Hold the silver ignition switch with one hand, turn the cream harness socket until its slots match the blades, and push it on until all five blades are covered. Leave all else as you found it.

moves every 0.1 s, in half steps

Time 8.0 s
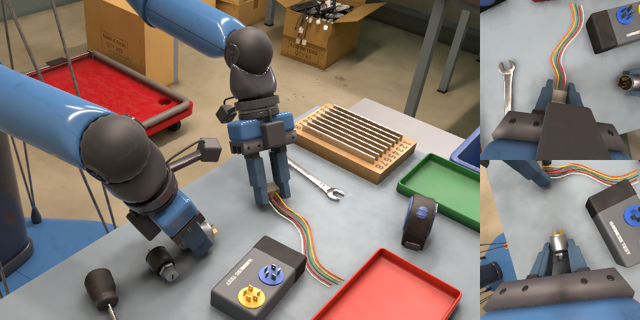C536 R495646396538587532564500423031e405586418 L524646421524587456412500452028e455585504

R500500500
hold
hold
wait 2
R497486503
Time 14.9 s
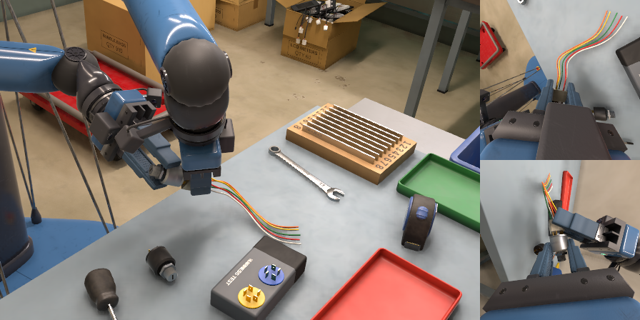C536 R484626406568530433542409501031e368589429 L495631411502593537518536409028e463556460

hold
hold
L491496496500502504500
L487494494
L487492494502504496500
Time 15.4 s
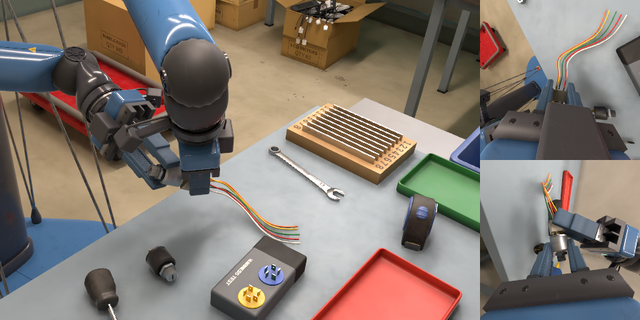C536 R484625405568530433542409501031e368589429 L494631411502593537517536408028e463556460

L489492495502504490500
L487494494499502502500
L485496493494500517500
L485496493493498525500
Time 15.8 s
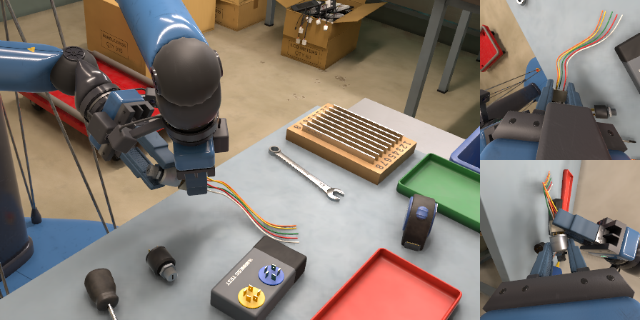C536 R483625405567530433542409501031e368589428 L493631411503593536516536408028e462557461

L483494494494498524500
L484492493499500508500
L485490493503502493500
L487488494505502485500
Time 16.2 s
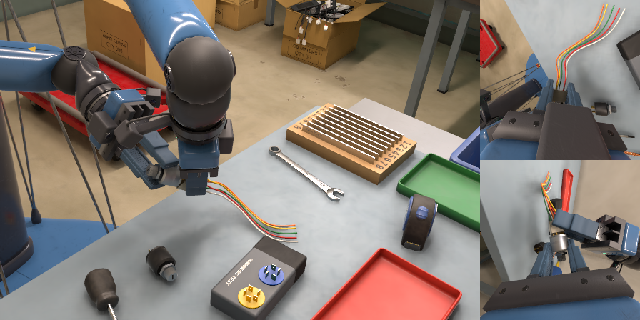C536 R483625405567530432542409501031e368589428 L493631411499593535515535408028e463557461

L487490494507502485500
L487492494502500501500
L485494493495498515500
L484496493493498525500
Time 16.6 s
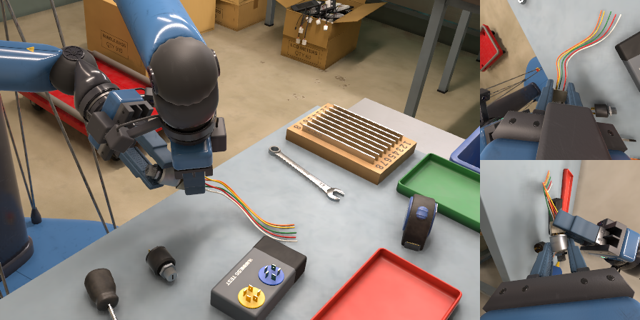C536 R483625405567530433542409501031e367589428 L493631411503593537516536408028e461557461

L484494493493498525500
R514502504 L484490493499500508500
L484488493503502493500
L485488493506502487500
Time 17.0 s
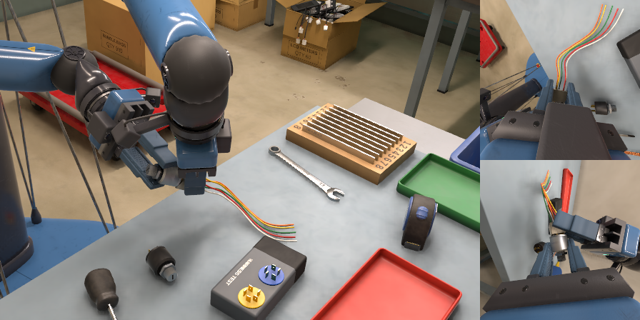C536 R483625405567530432542409501031e367589428 L493631410500593536515535408028e462557461

L487490494505502489500
L487492494499502502500
L485494493495500515500
L484496493495498522500
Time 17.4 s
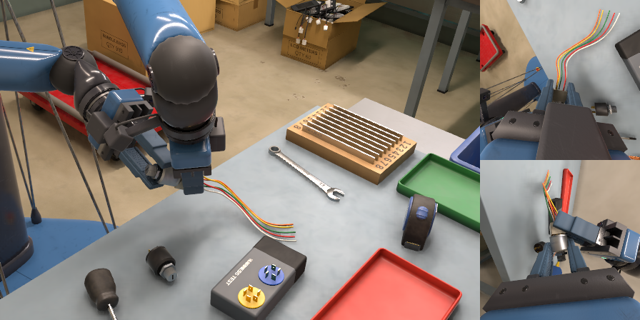C536 R483625405567530432542409501031e367589428 L492631410502593536516535408027e461557461

L484494493496498520500
L484490493499500508500
L484490493502502496500
L483490494502502496500
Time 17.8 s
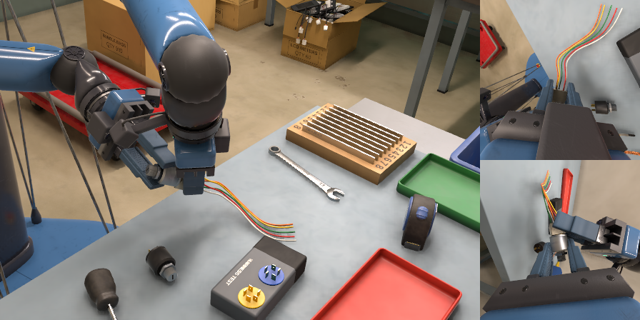C536 R483625405567530432542409501031e367589428 L492631410500593536515535408027e462557461

hold
L485492493
hold
hold
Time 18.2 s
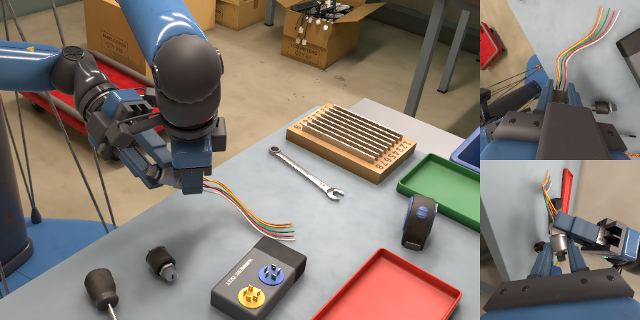C536 R483625405567530432542409501031e367589428 L492631410501593536515535408027e461557461

hold
hold
L485490493503500499500
L485490493505500489500
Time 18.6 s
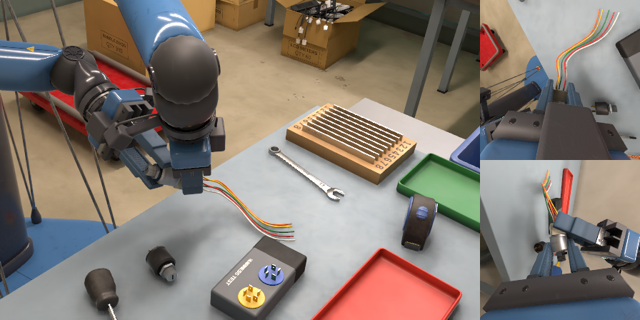C536 R483625405567530432542409501031e367589428 L492630410505593537516536408028e461557461

hold
L485492493498498510500
L484494493495498522500
L482494492492498527500
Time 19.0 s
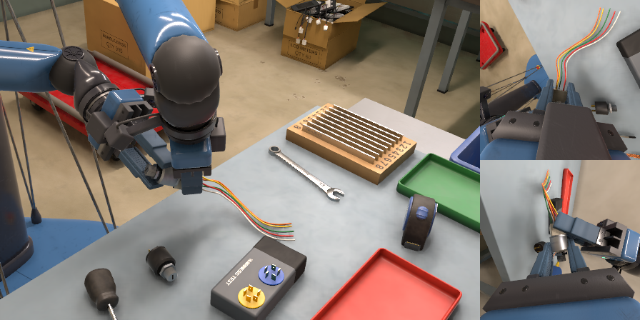C536 R483625405567530432542409501031e367589428 L492631410500593536516536408028e461557461

L482492492
L484490493502500501500
L484490493503502493500
hold
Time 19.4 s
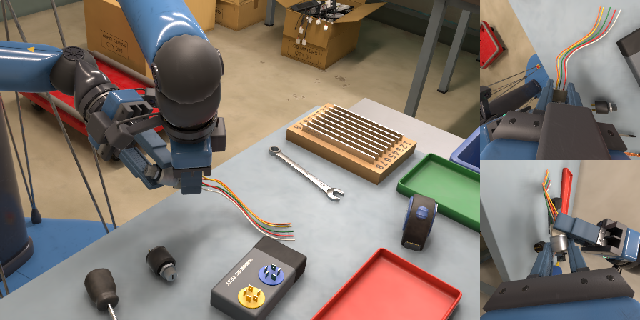C536 R483625405567530432541409501031e367589428 L491630410501593537516536408028e462557461

hold
L485492493
hold
hold
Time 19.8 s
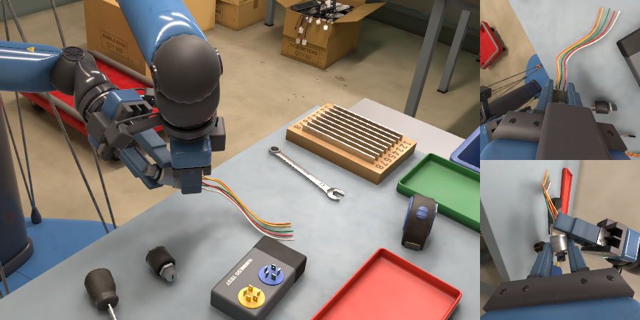C536 R483625405567530432541409501031e367589428 L492630410501593536516536408027e461557461

hold
L496498498500500500500
L495496498
L497496497502500501500
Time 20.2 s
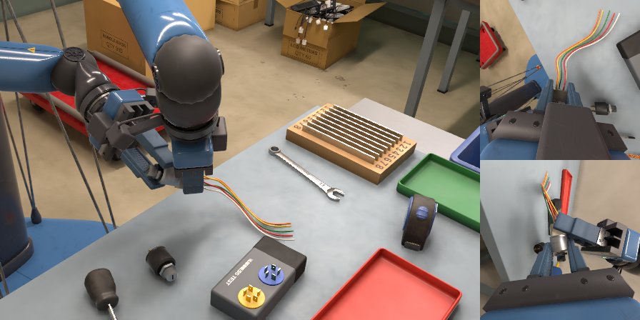C536 R483625405568530433541409501031e368589428 L492630410501593537517536408027e462557461

L500498500502498501500
L504500502501498498500
L505500502502498496500
L507500503
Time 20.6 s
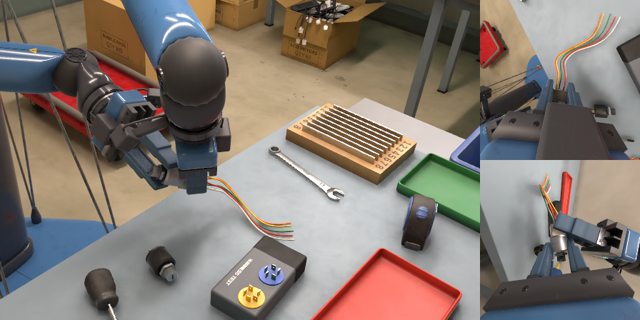C536 R485626406569530434541409501031e368589429 L493631411501593538518537409027e462555460

L507502503
L505502502502500496500
hold
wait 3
L500500500500500500500
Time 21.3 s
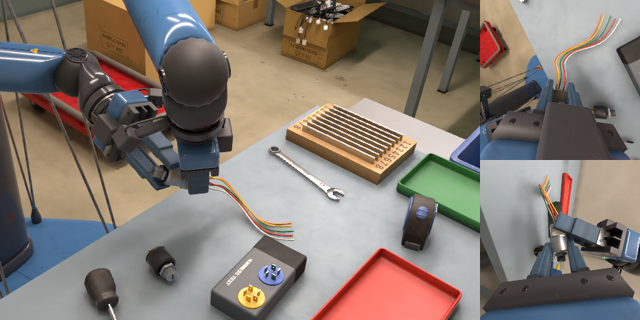C536 R485626406569530434541409501031e368589429 L494631411501592538518537409027e463555460

hold
hold
hold
L500500500500500500500
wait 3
L500498500500500500515
hold
hold
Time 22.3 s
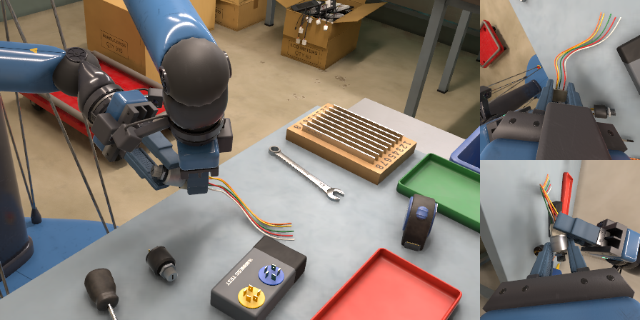C536 R485626406568531434542409501031e368589429 L494631411500593538518537409027e463555460

hold
hold
hold
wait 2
L500498500501500498500
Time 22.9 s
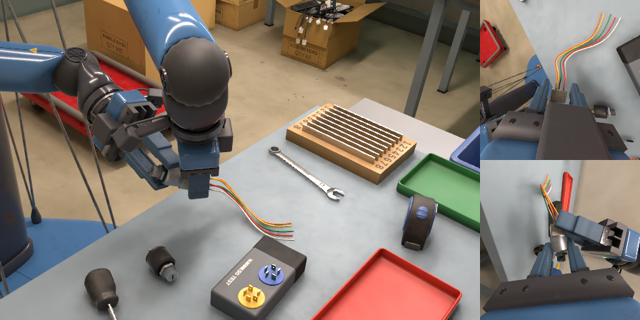C536 R485626406568531434542409501031e368589429 L494631411500593538518537409042e463555459

L505486498502500496500
L511468494502500496500
L528446491
R501500498 L543430493
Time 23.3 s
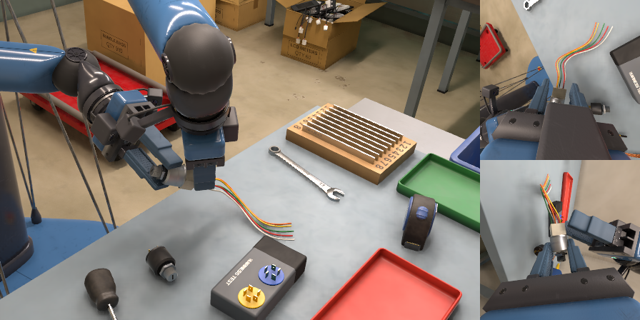C536 R485626406568531434542409501031e368589429 L497624410502592539519537409042e464553459

R507502494504500502500 L558424497
R513504490512500503500 L569428507
R515506487521500507500 L574436511
R515508487529500509500 L570446514
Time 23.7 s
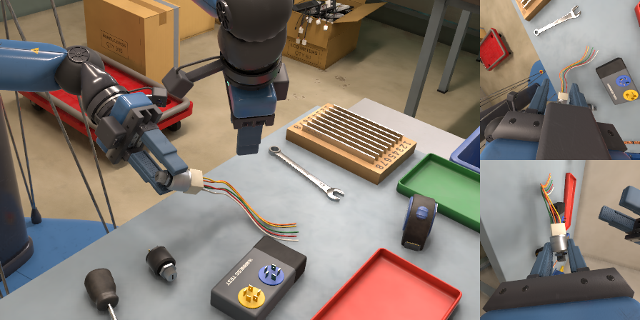C536 R487627403567538437545411493031e369589430 L512608410502592538519537409042e472546457

R515508491533500510500 L552462512
R512508492535500511500 L531478509
R512510492535500511500 L514490504
R511510490535500511500
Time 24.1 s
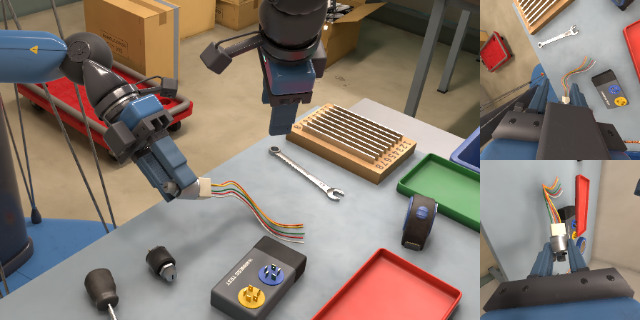C536 R490629401564559450551419471031e373589432 L520602412502592538519537409042e477542457

R512510492535500509500
R511510494535498509500
R511510494535498511500
R510512493535500511500
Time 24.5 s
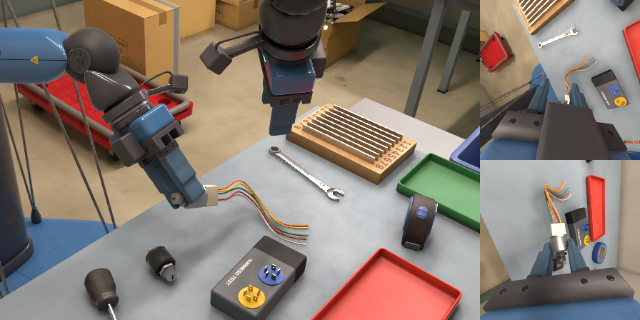C536 R493632399559575469557434451031e379590432 L520602412502592539519538409042e477542457

R510512493535500511500
R510512493535500511500
R509512495535500511500
R507514494535500511500
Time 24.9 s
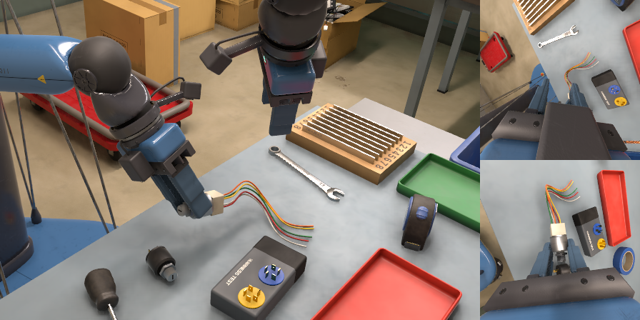C536 R495635398552585490562455436031e388590429 L520602412502592539519538409042e477542457

R507514494535500511500
R504514495535500511500
R503516497535500511500
R501518498533500510500
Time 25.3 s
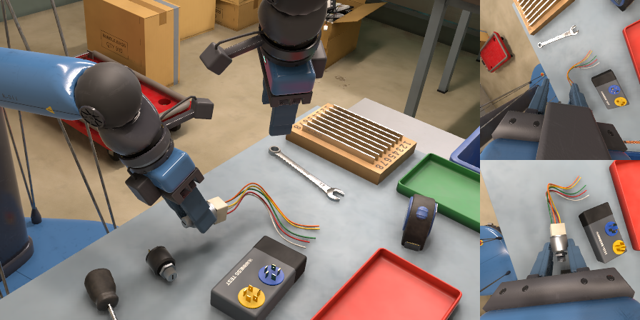C536 R496639397545588514565479427031e398588424 L520602412502592539519538409042e477542457

R500524496527500508500
R496528494519500506500
R495524496
R494518499
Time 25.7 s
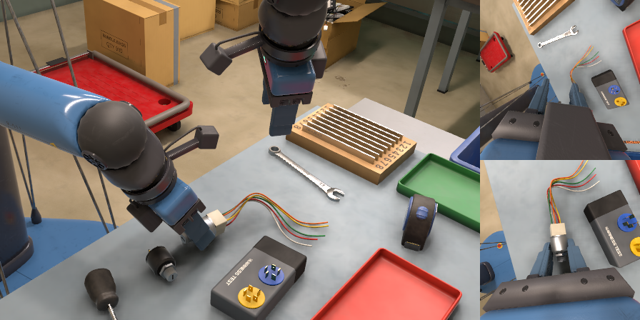C536 R496644396541587528565493425031e402587420 L520602412502592539519538409042e477542457

R496512500
R496506500500500500519
hold
hold
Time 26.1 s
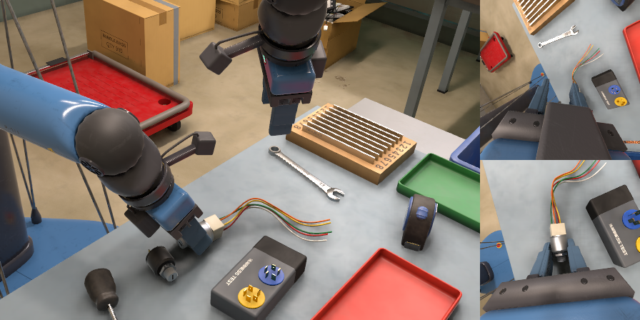C536 R495646396541587527565493425031e402587420 L520602412502592539519538409042e477542457

R500500500
hold
hold
hold
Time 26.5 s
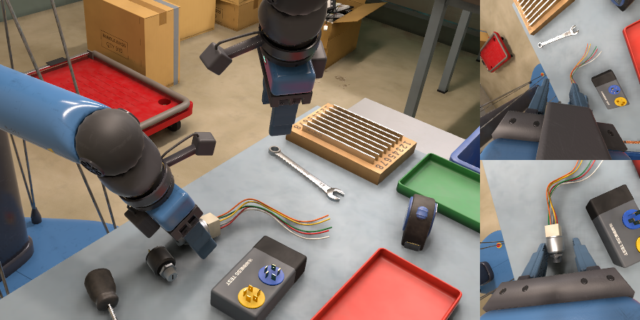C536 R495646396541587527565493425050e402587420 L520602412502592539519538409042e477542457

hold
R496490498
R493478497
R486462492
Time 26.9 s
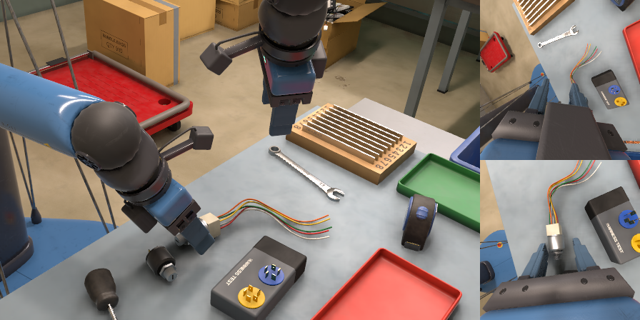C536 R494643395541587527565493425050e401587420 L520602412502592539519538409042e477542457

R482446487
R480440487
R480444487
R485458489
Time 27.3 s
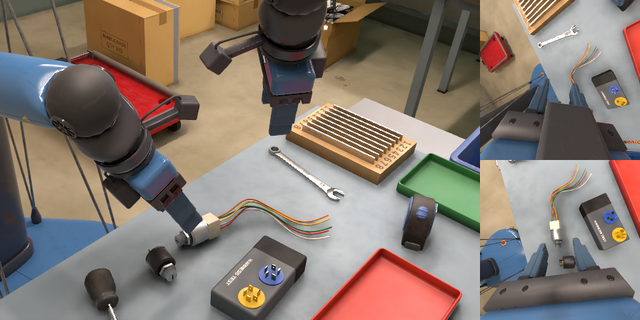C536 R489630392542587527565492424050e399588420 L520602412502592539519538409042e477542457

R492474494
R496488498
hold
hold
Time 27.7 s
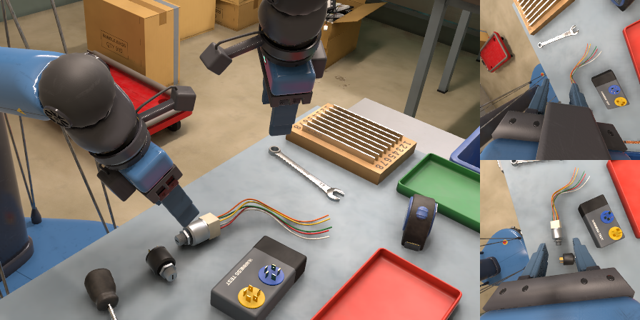C536 R488628392541587527565493425050e399588420 L520602412502592539519538409042e477542457

hold
hold
hold
hold
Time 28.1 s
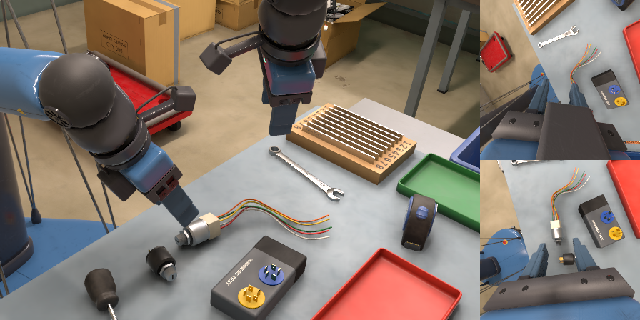C536 R489628392541587527565493425050e399588420 L520602412502592539519538409042e477542457

hold
